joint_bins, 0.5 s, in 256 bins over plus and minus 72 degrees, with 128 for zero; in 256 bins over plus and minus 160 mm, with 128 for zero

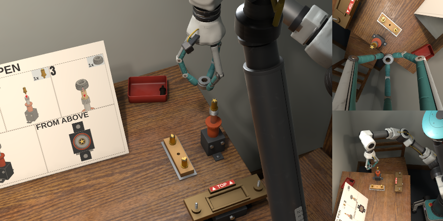R joints 150 29 -104 55 -66 112 -151, 701 -187 190, 0 0 -100, 100 -5 0, 29, tips 0 -20 199, 19 11 199, -18 11 199. Torso joints 93. Base. Camera -86 353 1134, 59 -32 -74, -51 -86 -4

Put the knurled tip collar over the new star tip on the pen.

131 136 132 147 131 128 110 20 128 128 128 128 128 128 128 128 128 126 128 128 128
